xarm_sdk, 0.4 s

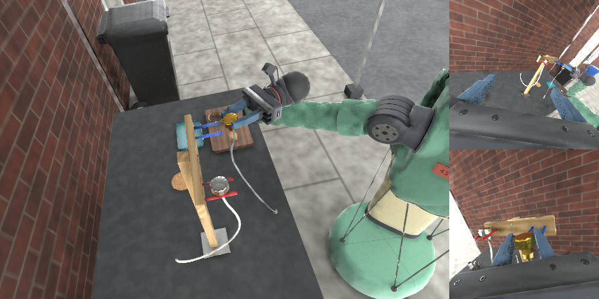R 497 -583 1299, 92 -38 3, -38 -92 0, 39. L 787 -10 1384, 12 -96 -25, -97 -17 16, 110. Camera 889 -270 1787, -48 -43 -77, -57 82 -10
right.set_servo_cartesian([497.3, -582.5, 1299.4, 0.4, -88.0, 157.1])
right.set_gripper_position(299)
left.set_servo_cartesian([786.6, -9.5, 1384.5, 147.2, -72.9, -48.8])
left.set_gripper_position(850)

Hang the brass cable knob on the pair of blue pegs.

right.set_servo_cartesian([506.4, -592.1, 1300.0, -0.7, -85.5, 158.1])
right.set_gripper_position(223)
left.set_servo_cartesian([786.4, -9.4, 1384.5, 147.2, -73.0, -48.8])
